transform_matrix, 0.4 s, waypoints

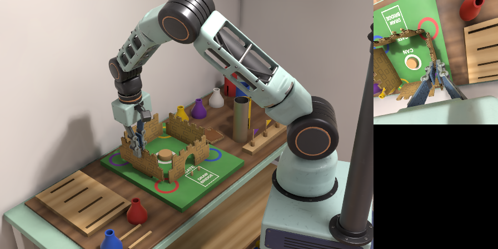R 515 -160 113, -3 -8 -100, 41 91 -9, 5. Base. Camera -10 975 986, 27 -80 -54, -95 -30 -2
matrix: -0.914 0.406 -0.029 0.515 0.407 0.910 -0.085 -0.160 -0.008 -0.089 -0.996 0.113; gripper: 0.005
base: 0.000 0.000 0.000

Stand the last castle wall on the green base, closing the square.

matrix: -0.914 0.406 -0.024 0.515 0.406 0.912 -0.061 -0.158 -0.003 -0.066 -0.998 0.110; gripper: 0.002
